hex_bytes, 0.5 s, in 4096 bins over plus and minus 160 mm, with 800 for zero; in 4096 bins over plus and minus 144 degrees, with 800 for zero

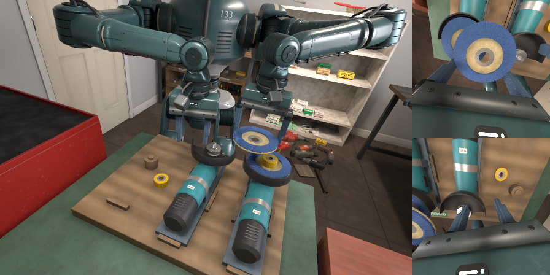R -6 308 467, 1 100 0, -100 1 7, 57. L 165 287 483, 0 100 0, -93 0 37, 104. Base. Camera 1292, 5 54 84, 100 -10 0

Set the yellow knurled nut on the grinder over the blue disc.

98CB309818017FF6FF7C180CCB48EB8078067FF23F800800800
